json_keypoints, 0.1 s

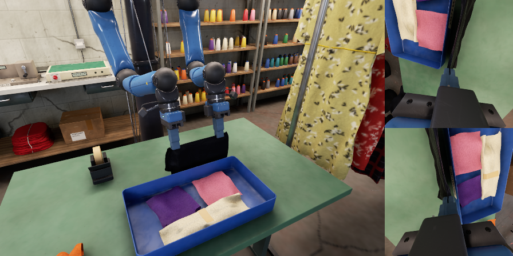R 644 -91 138, 26 0 -97, 97 0 26, 2. L 645 85 139, 26 0 -97, -97 0 -26, 2. Base. Camera 1225 -290 548, -79 36 -49, 42 91 -1
{"right": {"points": [613.1, -91.3, 254.4, 633.4, -91.1, 135.6, 654.5, -91.1, 141.2]}, "left": {"points": [614.0, 85.3, 255.3, 634.5, 84.8, 136.5, 655.6, 84.8, 142.2]}, "base": [0.0, 0.0, 0.000]}

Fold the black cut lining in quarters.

{"right": {"points": [612.6, -91.3, 254.6, 632.6, -91.2, 135.7, 654.6, -91.2, 141.6]}, "left": {"points": [613.7, 85.3, 254.4, 633.7, 84.9, 135.6, 655.9, 84.9, 141.5]}, "base": [0.1, 0.0, 0.000]}
